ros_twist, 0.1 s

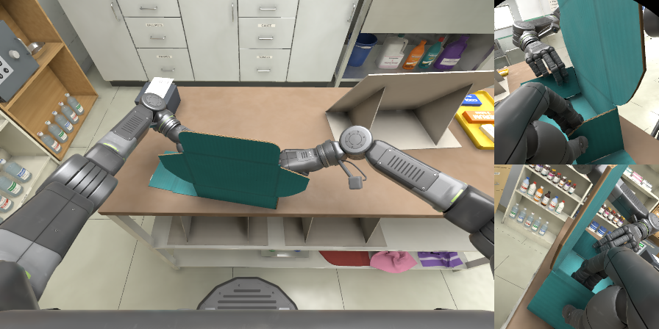R 378 -85 898, -11 36 -93, 4 93 36, 13, tips 16 35 123, 24 64 126, 5 62 124, -10 43 58, -22 41 53. L 431 133 895, -52 -27 -81, 20 88 -42, 0, tips 15 -41 123, 22 -54 125, 6 -52 123, -10 -43 56, -22 -42 51. Base. Head 0 55. Camera 64 0 1453, 57 0 -82, 0 -100 0

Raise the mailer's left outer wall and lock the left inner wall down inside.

right_twist: {linear: {x: -0.001, y: 0.008, z: -0.036}, angular: {x: 0.03, y: 0.01, z: 0.00}}
right_gripper: {position: 0.000}
right_thumb: {thumb_x: 0.000, thumb_y: 0.016, thumb_z: -0.004}
right_index: {index_x: 0.000, index_y: -0.011, index_z: 0.000}
right_middle: {middle_x: 0.000, middle_y: 0.000, middle_z: 0.000}
right_ring: {ring_x: 0.000, ring_y: 0.000, ring_z: 0.000}
right_little: {little_x: 0.000, little_y: 0.000, little_z: 0.000}
left_twist: {linear: {x: -0.003, y: -0.003, z: 0.002}, angular: {x: 0.00, y: 0.00, z: 0.00}}
left_gripper: {position: 0.000}
left_thumb: {thumb_x: 0.000, thumb_y: 0.000, thumb_z: 0.000}
left_index: {index_x: 0.000, index_y: 0.000, index_z: 0.000}
left_middle: {middle_x: 0.000, middle_y: 0.000, middle_z: 0.000}
left_ring: {ring_x: 0.000, ring_y: 0.000, ring_z: 0.000}
left_little: {little_x: 0.000, little_y: 0.000, little_z: 0.000}
cmd_vel: {linear: {x: 0.000, y: -0.002}, angular: {z: -0.01}}
head: {pan: 0.00, tilt: 0.00}
